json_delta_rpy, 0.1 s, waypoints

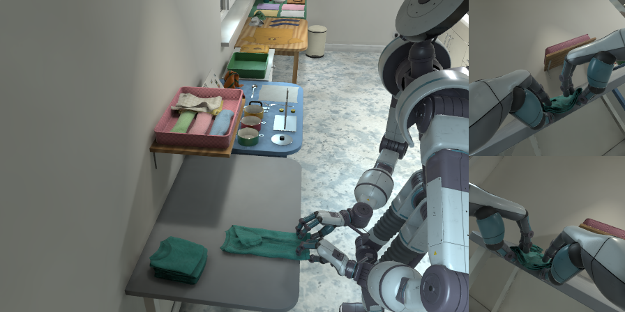R 369 136 758, 73 34 -60, 58 15 80, 16, tips 21 39 154, 30 75 155, 6 75 155. L 366 222 757, 73 -33 -60, -59 14 -80, 14, tips 22 -40 153, 30 -74 155, 6 -74 155. Base. Camera 456 1285 1892, 13 -82 -56, -99 -15 -1

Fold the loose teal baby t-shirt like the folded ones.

{"right": {"position": {"x": -2.0, "y": -0.2, "z": -1.0}, "grip": 0.01, "thumb": {"thumb_x": 1.0, "thumb_y": 12.0, "thumb_z": -3.0}, "index": {"index_x": 0.0, "index_y": -6.0, "index_z": -2.0}, "middle": {"middle_x": 0.0, "middle_y": -3.0, "middle_z": -1.0}}, "left": {"position": {"x": -2.0, "y": -0.2, "z": 0.0}, "rotation": {"roll": 0.0, "pitch": 0.4, "yaw": 0.0}, "grip": 0.06, "thumb": {"thumb_x": 0.0, "thumb_y": -4.0, "thumb_z": 0.0}, "index": {"index_x": 0.0, "index_y": 4.0, "index_z": 0.0}, "middle": {"middle_x": 0.0, "middle_y": 4.0, "middle_z": 0.0}}, "base": {"forward": 0.3, "left": 0.1, "turn_left": 0.0}}
